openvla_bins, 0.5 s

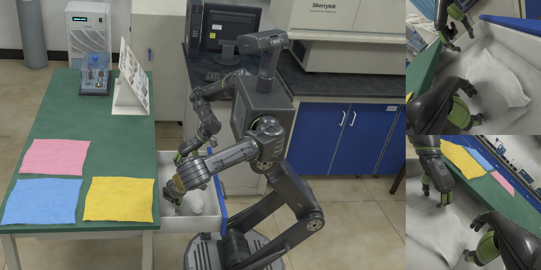R -73 138 1873, -8 83 55, -96 8 -26, 50, tips 15 14 124, 24 80 125, 6 80 126, -10 40 66, -21 39 60. L -115 297 1764, -9 83 55, 21 55 -81, 46, tips 15 -17 124, 24 -77 125, 7 -77 125, -10 -40 66, -21 -39 59. Base. Camera 1918, 9 -83 -55

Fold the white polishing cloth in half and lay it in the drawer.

128 128 128 128 128 128 133 128 128 128 128 128 128 128 128 128 128 128 128 128 128 128 128 132 130 128 128 128 124 128 128 128 128 128 128 128 128 128 128 128 128 128 128 128 128 128 128
